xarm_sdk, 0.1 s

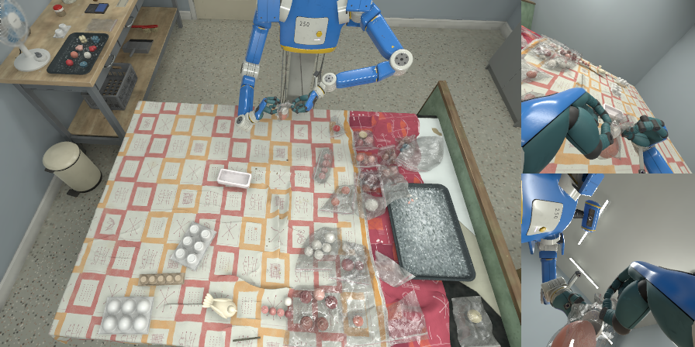R 483 -122 1026, -2 100 5, -12 -6 99, 0, tips 15 38 108, 19 50 107, 7 45 62. L 481 -81 1019, 1 -96 -30, -98 -8 20, 0, tips 12 -44 105, 19 -53 108, 6 -45 63. Base. Camera 1497 -142 2072, -51 -4 -86, -7 100 -1
right.set_servo_cartesian([482.5, -121.8, 1026.4, 86.9, 7.2, -179.4])
right.set_gripper_position(0)
right.move_thumb(15.1, 38.2, 107.6)
right.move_index(19.5, 49.9, 107.4)
right.move_middle(6.6, 45.0, 62.3)
left.set_servo_cartesian([480.6, -80.6, 1018.7, 146.2, -69.1, -53.5])
left.set_gripper_position(0)
left.move_thumb(12.4, -44.0, 104.9)
left.move_index(19.3, -52.8, 107.6)
left.move_middle(6.4, -45.4, 62.7)
base.move(0.0, 0.0, 0.0)

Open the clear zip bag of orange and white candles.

right.set_servo_cartesian([482.9, -125.0, 1027.0, 86.9, 7.3, -179.4])
right.move_thumb(20.8, 59.7, 92.5)
right.move_index(23.4, 33.3, 94.7)
right.move_middle(6.6, 45.0, 62.8)
left.set_servo_cartesian([480.4, -80.2, 1019.0, 146.2, -69.2, -53.5])
left.move_thumb(20.5, -61.2, 93.3)
left.move_index(23.2, -36.5, 94.7)
left.move_middle(6.5, -45.4, 62.8)
base.move(0.1, 0.0, 0.0)
